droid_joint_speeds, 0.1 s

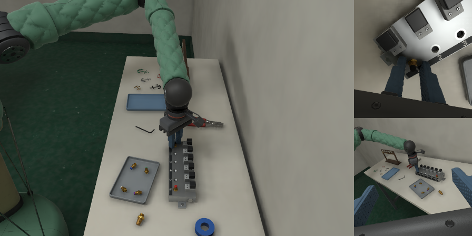R joints 47 24 -10 119 -74 82 -14, 648 -92 1227, -5 98 -19, 100 3 -9, 110. L joints -30 100 15 120 89 -71 -148, 573 538 846, 0 0 -100, -4 -100 0, 22. Torso joints 596. Camera 1085 -32 1563, -52 58 -62, 72 69 5

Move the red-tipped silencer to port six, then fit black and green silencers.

[0.00, 0.00, 0.00, 0.00, 0.00, 0.00, 0.00, 0.00, 0.22, -0.07, -0.01, 0.06, 0.07, -0.21, 0.08, 0.77, 0.001]
